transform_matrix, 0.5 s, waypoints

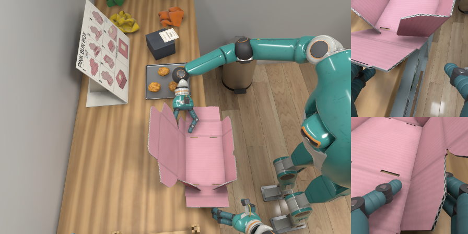R 577 -167 19, 6 88 -47, 97 6 23, 29, tips 0 -19 143, 12 28 146, -12 24 146. L 480 180 57, 26 -70 -67, -96 -14 -23, 100, tips 0 59 146, 12 -58 147, -12 -57 146. Base. Camera 653 468 1115, -3 -54 -84, -99 15 -5
right matrix: -0.230 0.971 0.062 0.577 0.471 0.056 0.880 -0.167 0.852 0.231 -0.471 0.019; gripper: 0.029; thumb: 0.000 -0.019 0.143; index: 0.012 0.028 0.146; middle: -0.012 0.024 0.146
left matrix: -0.066 -0.963 0.260 0.480 -0.701 -0.141 -0.699 0.180 0.710 -0.228 -0.666 0.057; gripper: 0.100; thumb: 0.000 0.059 0.146; index: 0.012 -0.058 0.147; middle: -0.012 -0.057 0.146
base: 0.000 0.000 0.000

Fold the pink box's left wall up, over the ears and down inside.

right matrix: -0.463 0.885 0.054 0.572 0.482 0.200 0.853 -0.166 0.744 0.421 -0.519 0.010; gripper: 0.032; thumb: 0.000 -0.023 0.145; index: 0.012 0.027 0.146; middle: -0.012 0.026 0.147
left matrix: -0.065 -0.964 0.259 0.481 -0.701 -0.141 -0.699 0.180 0.710 -0.227 -0.667 0.056; middle: -0.012 -0.058 0.146
